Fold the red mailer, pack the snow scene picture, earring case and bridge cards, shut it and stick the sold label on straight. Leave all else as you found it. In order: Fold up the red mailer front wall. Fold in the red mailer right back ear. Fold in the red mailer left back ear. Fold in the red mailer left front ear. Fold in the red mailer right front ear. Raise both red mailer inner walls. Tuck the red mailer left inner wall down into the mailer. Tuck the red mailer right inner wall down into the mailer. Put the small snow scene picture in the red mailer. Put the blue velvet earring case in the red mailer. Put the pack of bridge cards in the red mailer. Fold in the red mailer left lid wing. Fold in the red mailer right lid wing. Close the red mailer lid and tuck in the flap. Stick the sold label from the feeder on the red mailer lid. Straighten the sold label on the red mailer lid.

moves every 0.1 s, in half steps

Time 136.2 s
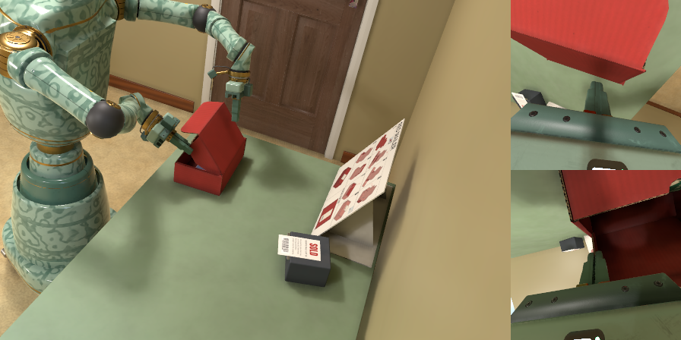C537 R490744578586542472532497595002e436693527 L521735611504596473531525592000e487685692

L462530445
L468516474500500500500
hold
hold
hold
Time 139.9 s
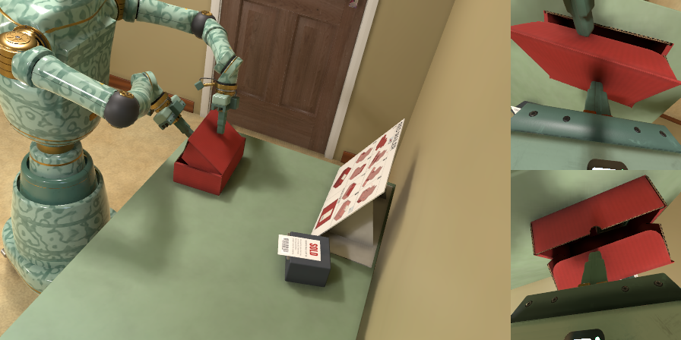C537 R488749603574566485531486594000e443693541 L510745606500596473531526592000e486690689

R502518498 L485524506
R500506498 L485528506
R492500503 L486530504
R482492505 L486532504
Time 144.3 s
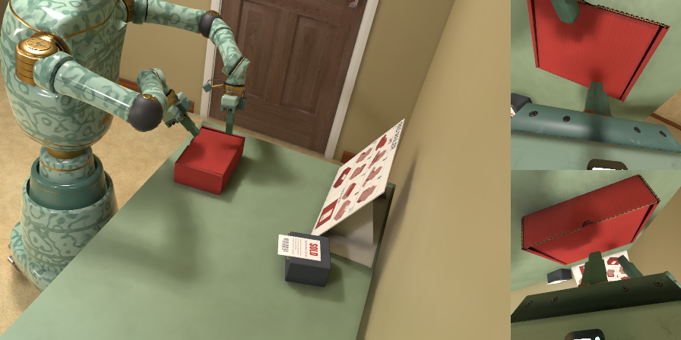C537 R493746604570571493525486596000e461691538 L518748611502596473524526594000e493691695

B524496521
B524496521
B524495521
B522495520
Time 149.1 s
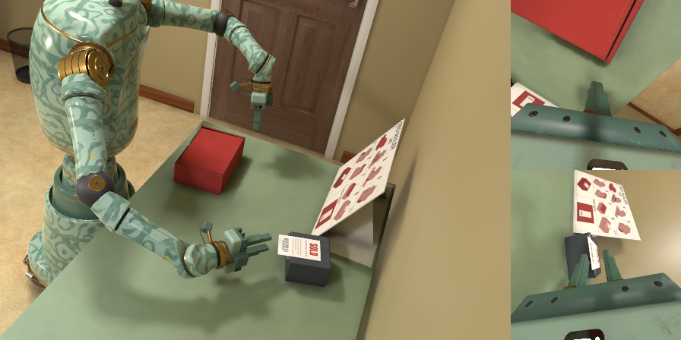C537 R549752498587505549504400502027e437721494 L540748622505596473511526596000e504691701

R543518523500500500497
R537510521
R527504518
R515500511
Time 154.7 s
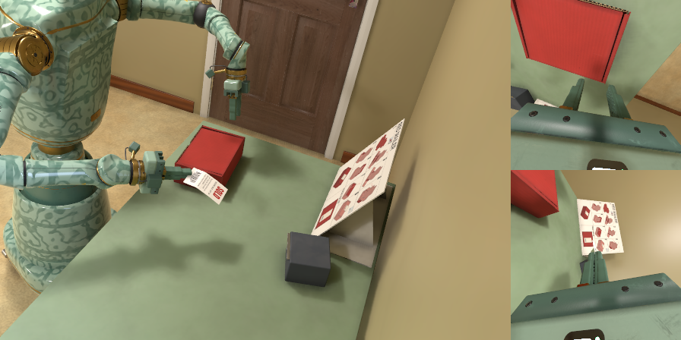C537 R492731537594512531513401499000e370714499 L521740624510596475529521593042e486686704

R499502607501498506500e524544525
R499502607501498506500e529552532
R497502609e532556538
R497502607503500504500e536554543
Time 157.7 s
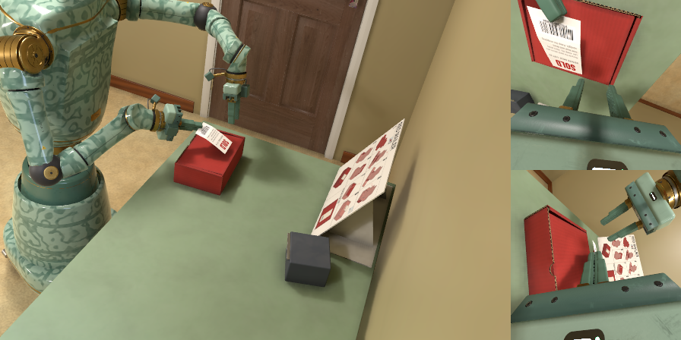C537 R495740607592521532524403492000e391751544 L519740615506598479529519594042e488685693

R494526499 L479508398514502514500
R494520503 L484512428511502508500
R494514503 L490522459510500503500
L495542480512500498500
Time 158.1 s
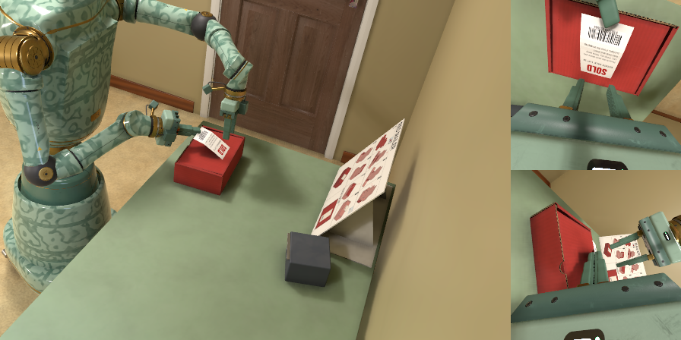C537 R494745607593519532523403491000e388752545 L516743599498599488529512595042e488685672

L497560492514500496500
R502500500 L500562498516500496500
R504502497 L500550500514500496500
R506502497 L500536500
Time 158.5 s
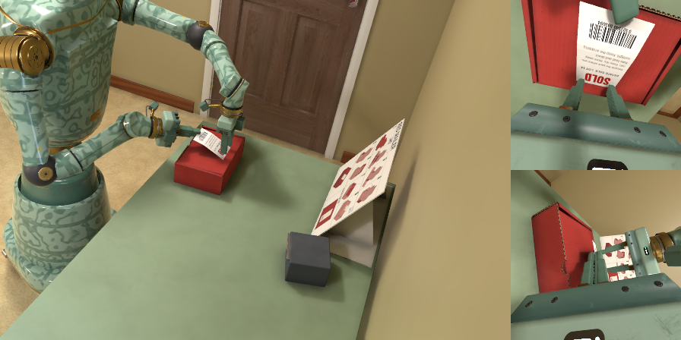C537 R494746607593519532523403491000e388752545 L516756598501600499529501596042e485690664

R506500499 L498524500502500498500
L500512502
R498496502
hold
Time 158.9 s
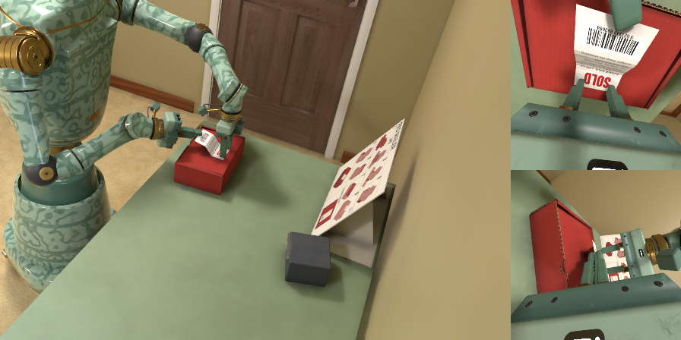C537 R495746606593520532524403491000e389752545 L516758598501600500529500596042e485691663

hold
R500500500500500500500
hold
hold
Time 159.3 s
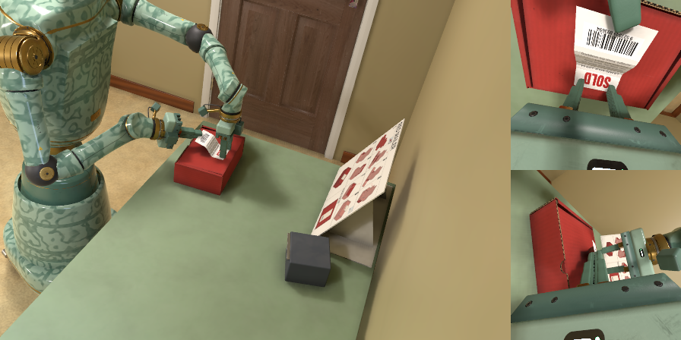C537 R496746606593520532524403491000e389752545 L516758598501600500529500596042e485692663

hold
R500500500500500500500
hold
hold
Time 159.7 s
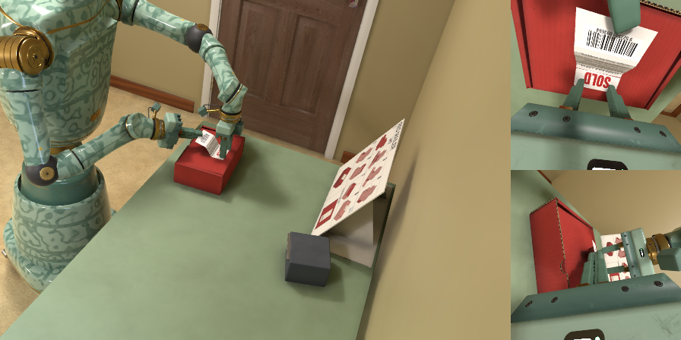C537 R496747606593520532524403491000e389752545 L516758598501600500529500596042e485692663

hold
hold
R498498500500500500516
hold
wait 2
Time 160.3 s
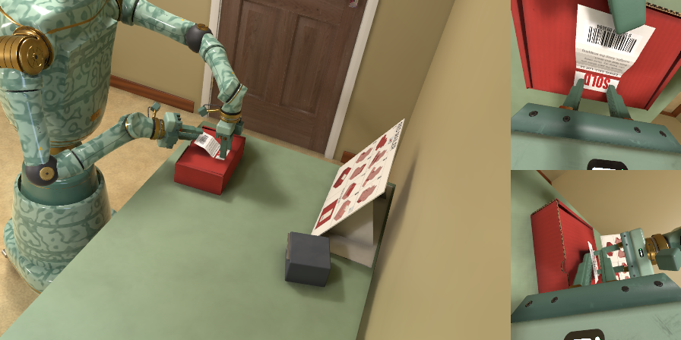C537 R495746606593520532524403491016e389752545 L516758598502600500529500596042e485692663

R494498503
R481494507500500498500
R471492510
R467492511
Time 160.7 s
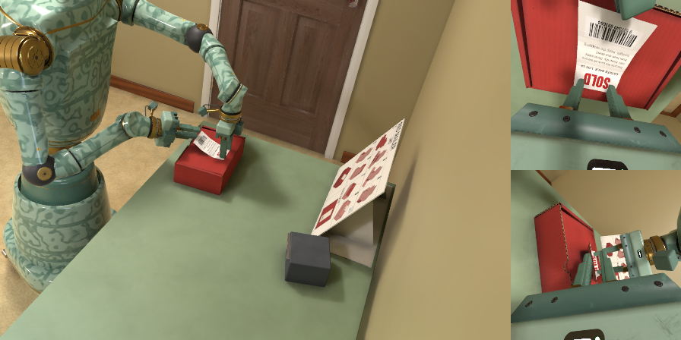C537 R492746607593520532523403491016e386753546 L516758598501600500529500596042e485692663

R459488496500500500512
R443472472e458492460
R442464450502500500512 L500496500
R459468435 L500484500
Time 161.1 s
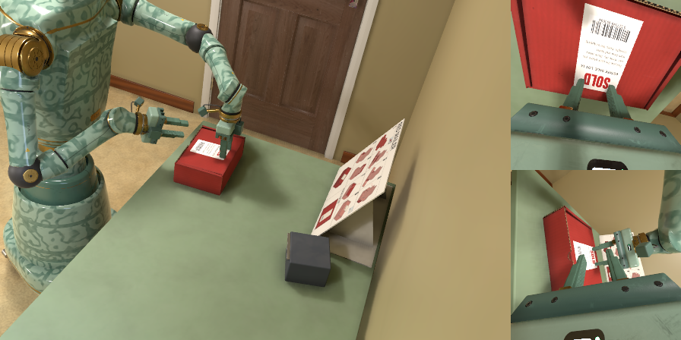C537 R482741602593520532524403491037e378752540 L516758598501600500529500596042e485692663

R479476420500500500511 L490480503
R489480405e475448407 L469492510
R495482394500500500511e474434401 L463508511
R497482391e469430409 L479518507
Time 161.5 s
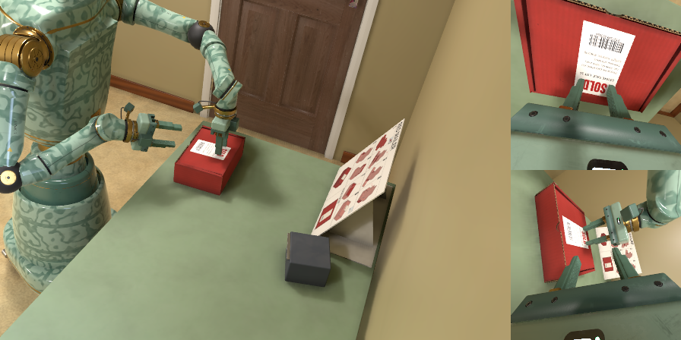C537 R478737583593520532524403491059e372741521 L511757600502600500529500596042e486690667

R497482391500500500511e463428422 L494518501
R494484390e460422429
R496486414e470436448 L500498500
R500494458e486468476 L500484500
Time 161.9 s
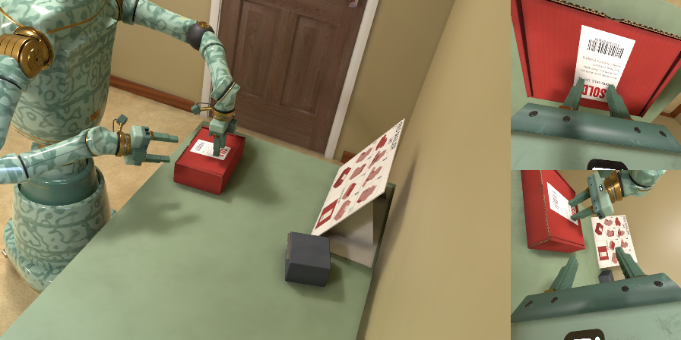C537 R477733562592520532524403491070e364726507 L510758600502600500529500596042e486691668

Re497494496 L488480504
L469490510
L465508511
L480518505
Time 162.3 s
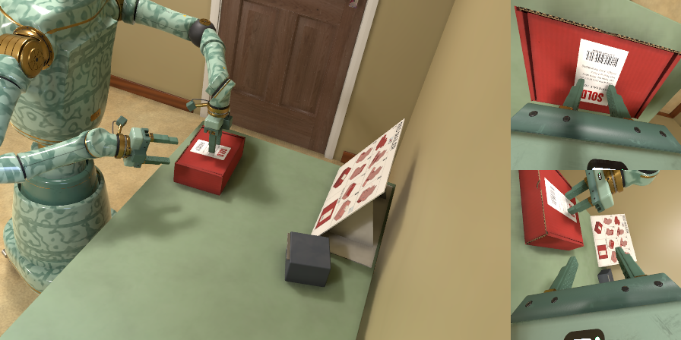C537 R477733561593520532524403491070e364725506 L506757601502600499529500596042e487690671

L494518503
hold
L498498502
L498484502
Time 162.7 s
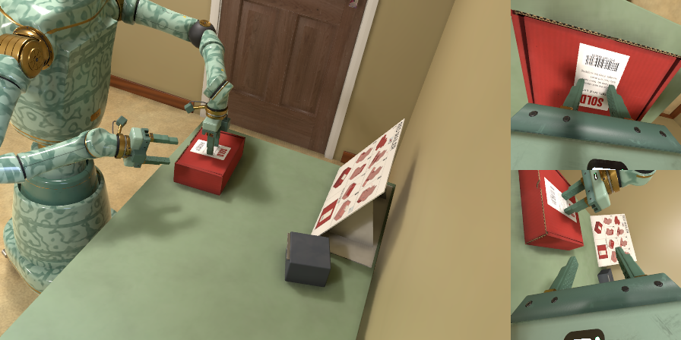C537 R477733561593520532524403491070e364725506 L505759601502600499529500596042e487691671

L488480504
R498498500 L469490508
L465508511
L481518507
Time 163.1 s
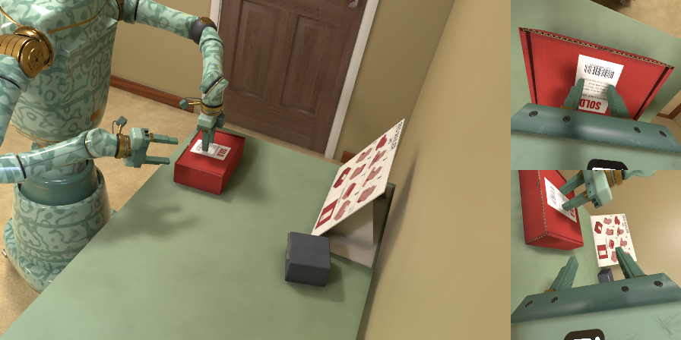C537 R477733561593520532524403491070e364725506 L500757603502600499529500596042e487689673

L496518503
hold
L498498500
L498484500
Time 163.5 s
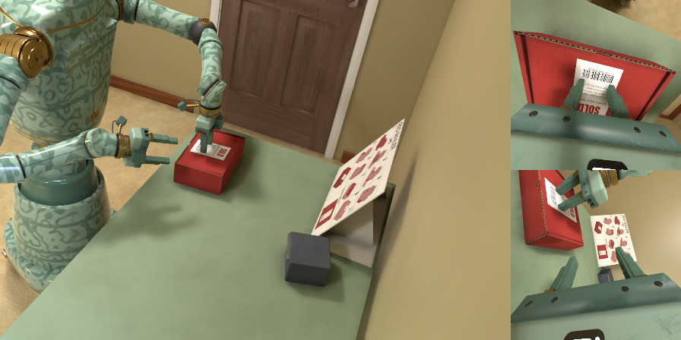C537 R477733561593520532524403491070e364725506 L500759603502600500529500596042e487690674

L488480504
L467490509
L465508511
L481518507
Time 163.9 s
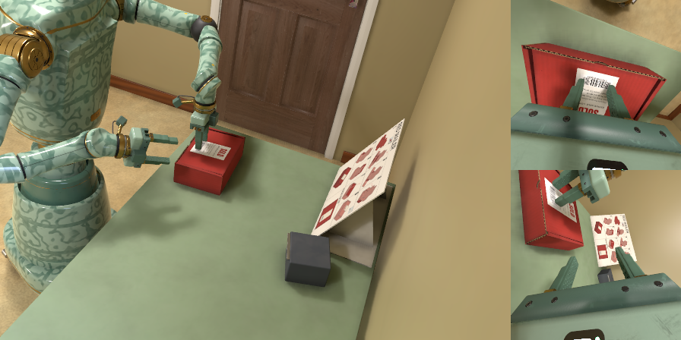C537 R477733561593520532524403491070e364725506 L496757604502600499529500596042e488689676

L494518503
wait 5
R500500500
hold
hold
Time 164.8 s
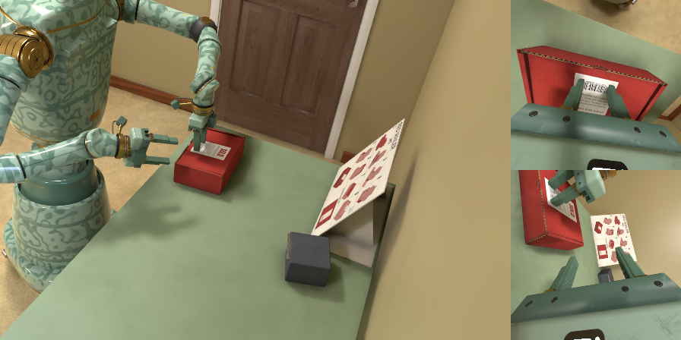C537 R477733561593520532524403491070e364725506 L494759605502600499529500596042e487690676

R500500500 L501462504500500500500
L504422512500500500505
L513414535498500498500
L521432560495500497511
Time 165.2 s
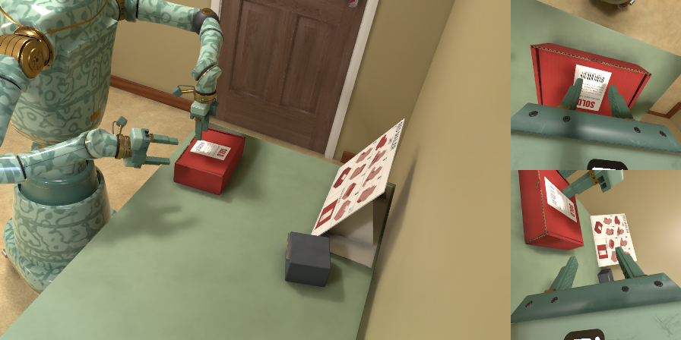C537 R477733560593520532524403491070e364725506 L496747608503600499529500596047e488682680

L532444586493500495500
L541448605491500495508
L545448615491500495500
L543448617493500493507
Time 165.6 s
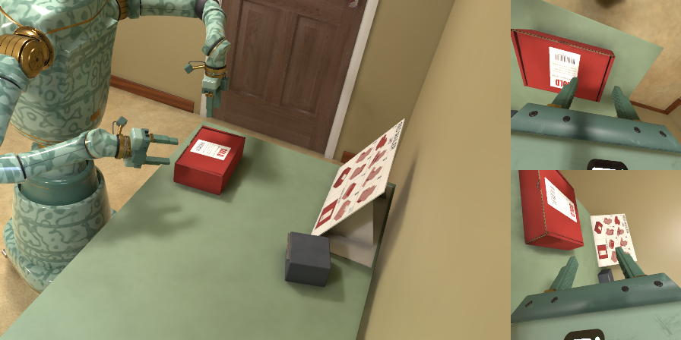C537 R477733561593520532524403491070e364725506 L503738625506600493529505596063e486677703

L543450615493498493500
L540452610493498493500
L526470571
hold
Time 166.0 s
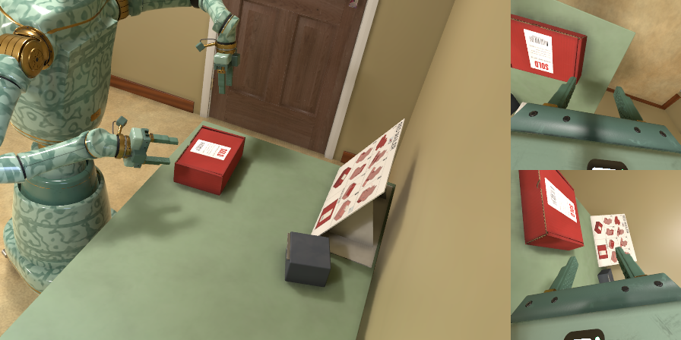C537 R477733561593520532524403491070e364725506 L511727649511599487529509595070e478675723

L502498502
hold
L498498502500500500500
hold
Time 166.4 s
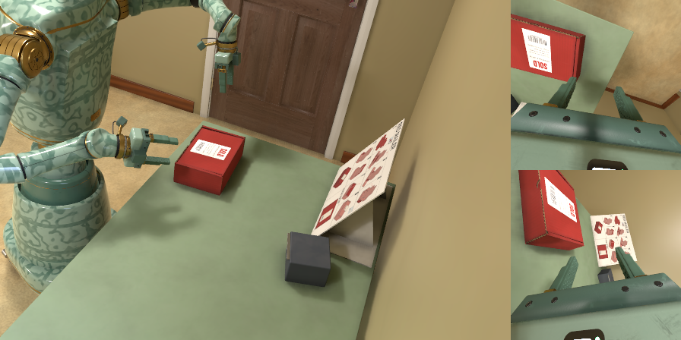C537 R477733561593520532524403491070e364725506 L512727649511599488529508595070e478675723

hold
hold
hold
hold
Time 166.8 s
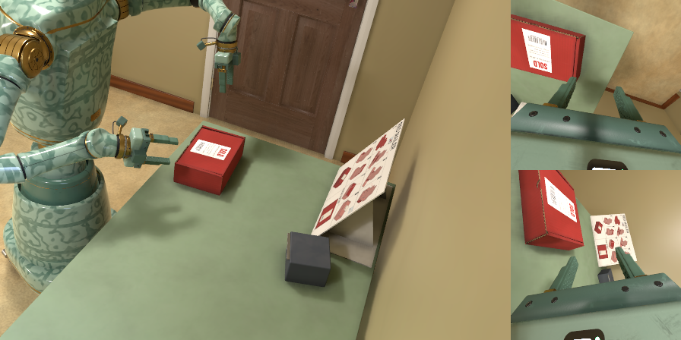C537 R477733561593520532524403491070e364725506 L512727649511599488529508595070e478675723

hold
hold
hold
hold
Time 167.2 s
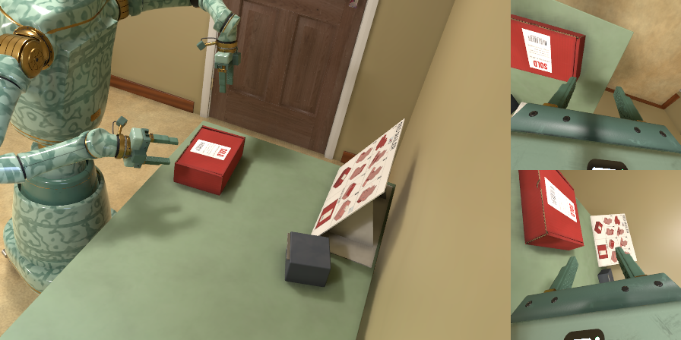C537 R477733561593520532524403491070e364725506 L512727649511599488529508595070e478675723

done
